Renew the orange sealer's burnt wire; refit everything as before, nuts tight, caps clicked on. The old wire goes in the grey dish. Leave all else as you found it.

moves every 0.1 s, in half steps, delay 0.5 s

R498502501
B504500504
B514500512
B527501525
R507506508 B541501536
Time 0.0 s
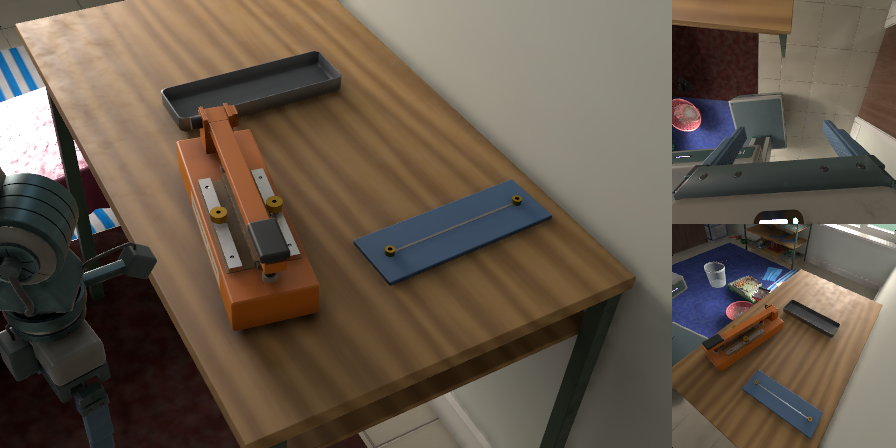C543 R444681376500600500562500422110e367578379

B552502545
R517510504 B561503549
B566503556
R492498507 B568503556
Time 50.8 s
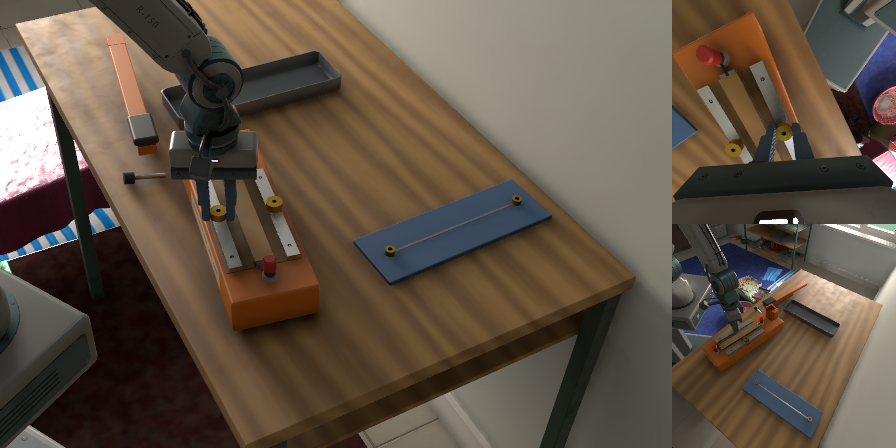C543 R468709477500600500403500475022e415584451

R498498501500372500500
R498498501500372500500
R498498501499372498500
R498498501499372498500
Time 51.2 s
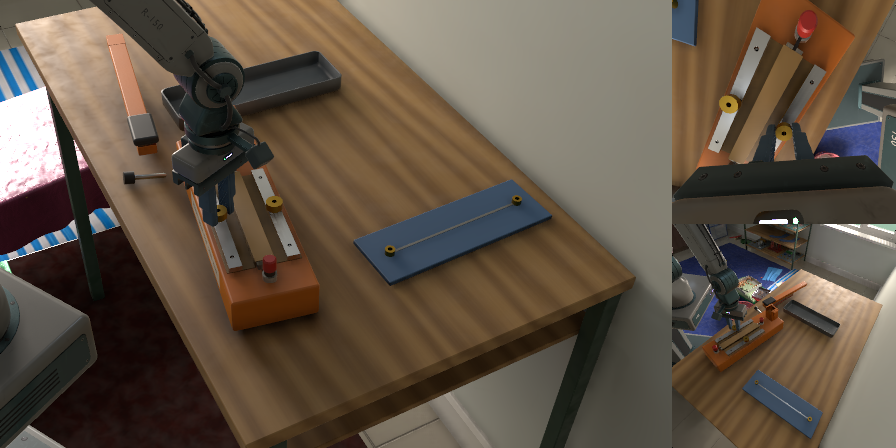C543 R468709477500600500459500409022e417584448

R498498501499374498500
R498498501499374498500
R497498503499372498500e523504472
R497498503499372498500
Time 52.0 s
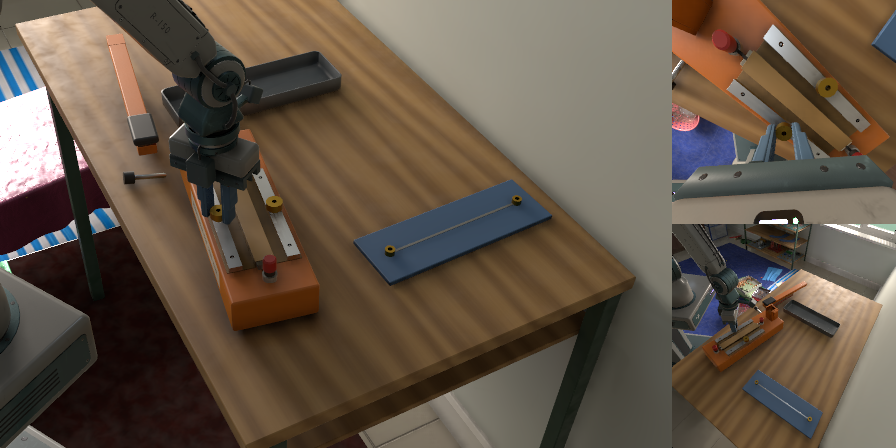C543 R468709476500600500600500490022e421584441

R497496503500410500500
R497496503500444500500
hold
hold
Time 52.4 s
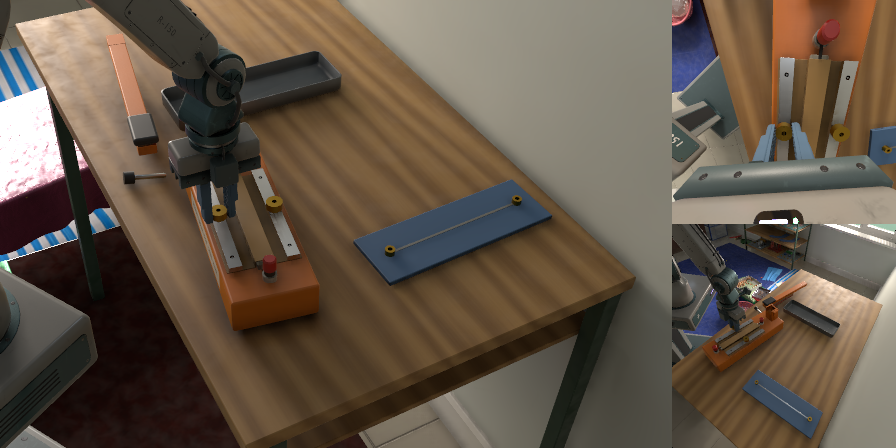C543 R468709476500600500578500563022e424584437

R498502501500500500500
hold
hold
hold
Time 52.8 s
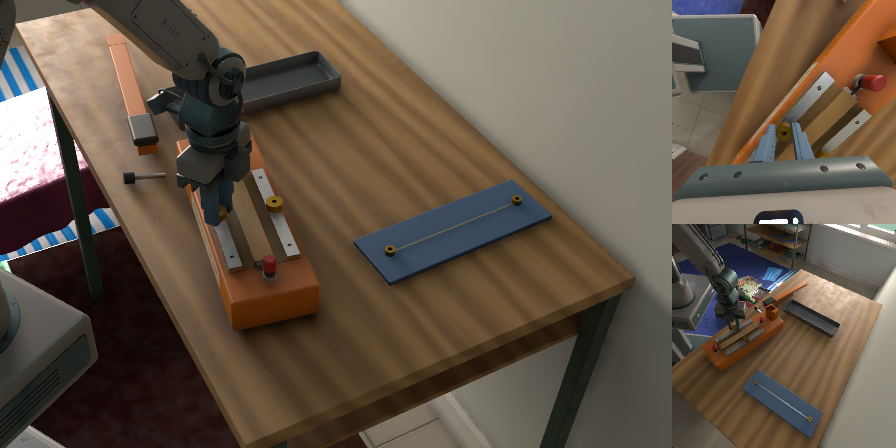C543 R468709476500600500543500590022e426585435

hold
R497502503500500500510
R497502503500500500509
hold
hold
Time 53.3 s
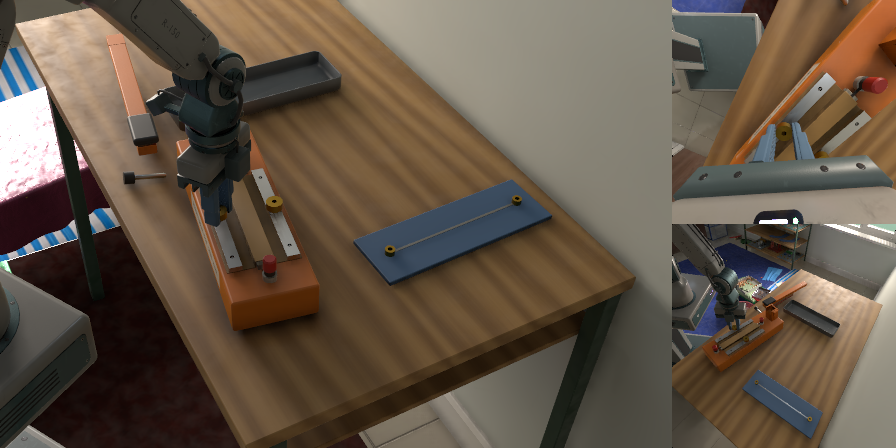C543 R468709476500600500543500590022e426585435

R498502501500526500500
R498502501500570500500
R497500503500606500500
R497500503500620500500
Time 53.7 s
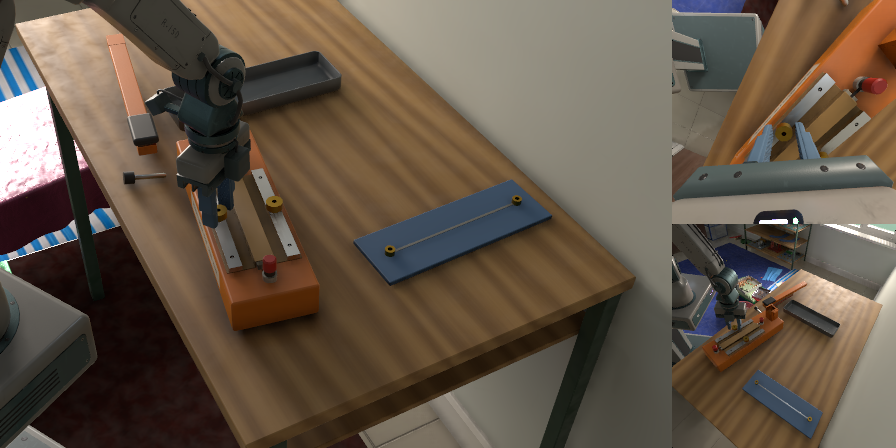C543 R468709477500600500543500590031e426585435

R498502501500622500500
R498504501500622500500
R500502503500620500500
R498502501500620500500
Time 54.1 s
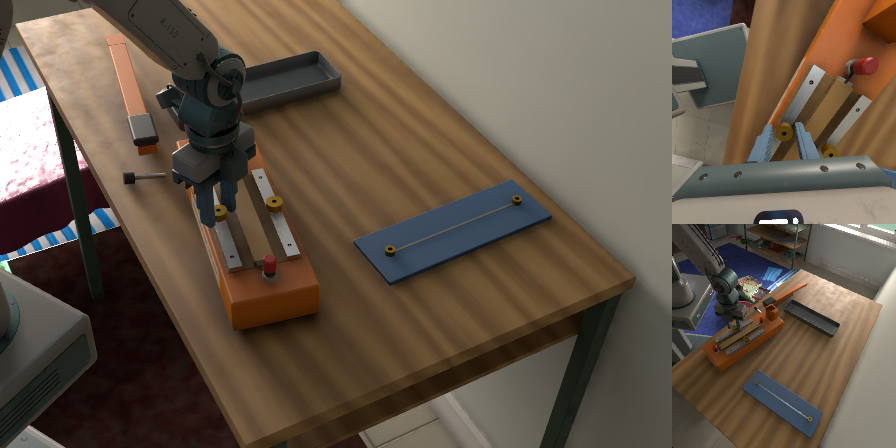C543 R468709477500600500576500565031e424584437

R498502501500622500500
R498502501498622501500
R500502503498610501500
R498502501500590500500
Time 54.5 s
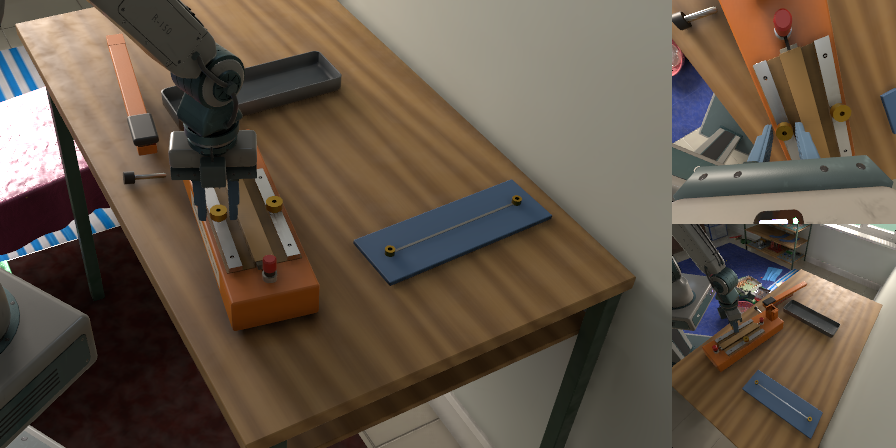C543 R468709477500600500599500486031e421584441

R498502501500560500469
R498502501500528500500
hold
hold
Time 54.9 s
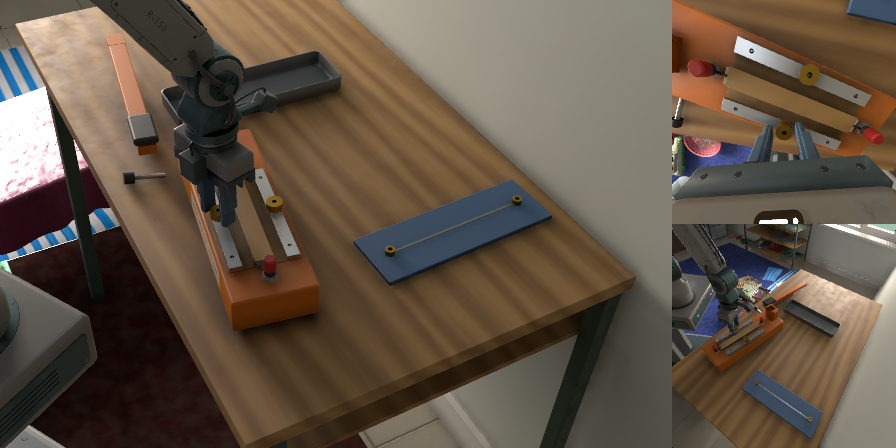C543 R468709477500600500550500414031e419584445

R498502501500472500500
R498502501500426500500
R497502503500388500500e523504478
R497502503500374500500
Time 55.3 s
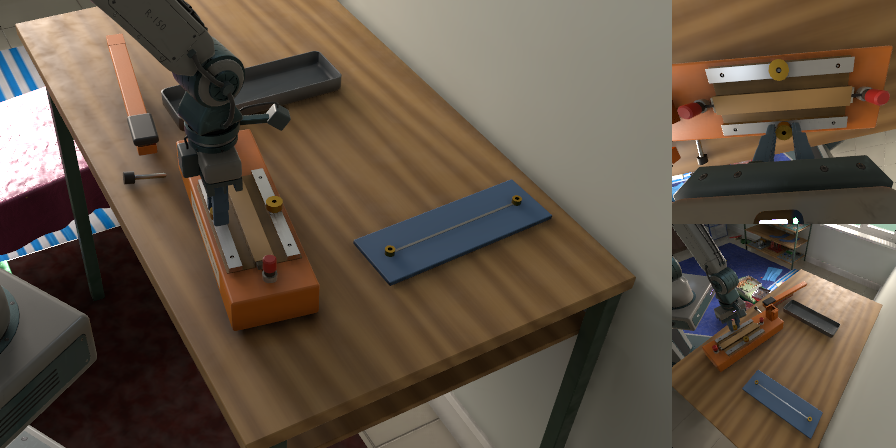C543 R468708477500600500533500406022e418584446

R497500503500374500500
R497500503500374500500
R497500503500372500500
R497500503500372500500
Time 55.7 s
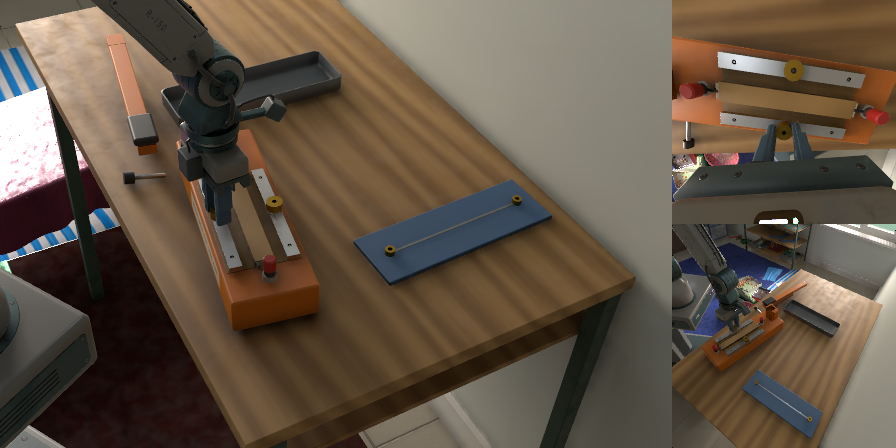C543 R468708476500600500570500428022e419584444

R497500503500372500500
R497498503502372499500
R497498503502384499500
R497498503500406500500
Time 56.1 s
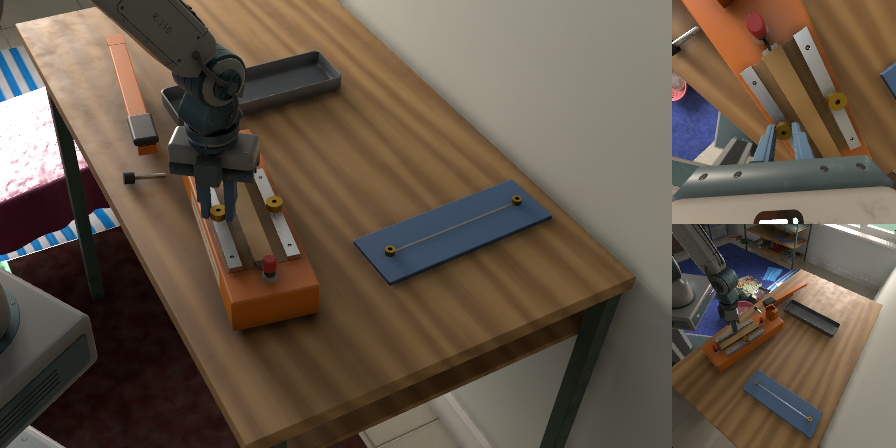C543 R468708476500600500600500509022e422584440

R497498503500438500500e520506477
R497502503500470500500
hold
hold
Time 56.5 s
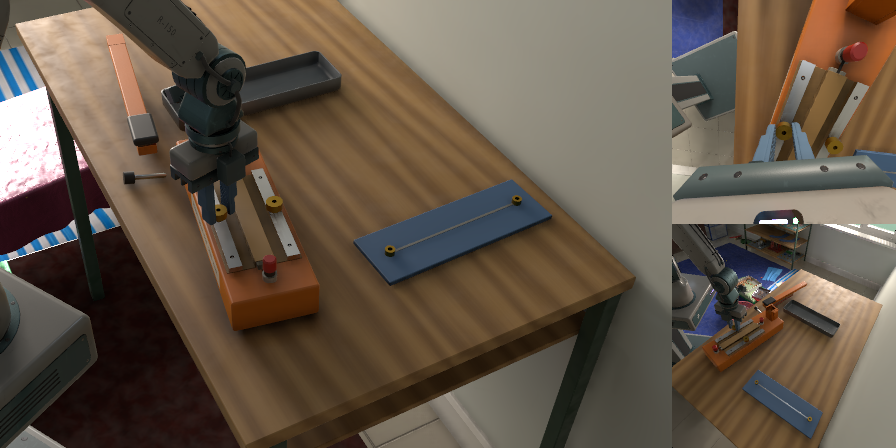C543 R468708476500600500558500582022e424584436

R497496503500502500500
R497486503500506500500
R497474503500516500500
R494468502500528500500
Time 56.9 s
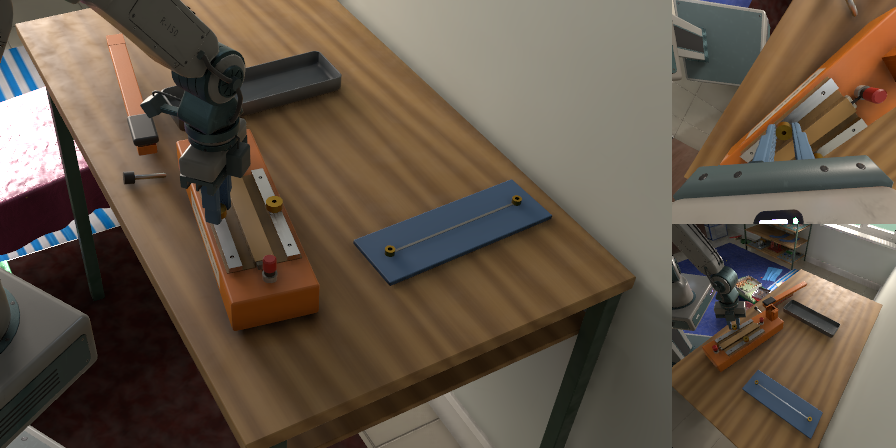C543 R468708476500600500532500595022e425585434

R484478506500542500500
R469494511500556500500
R454514514498570501500
R445524516498580501500
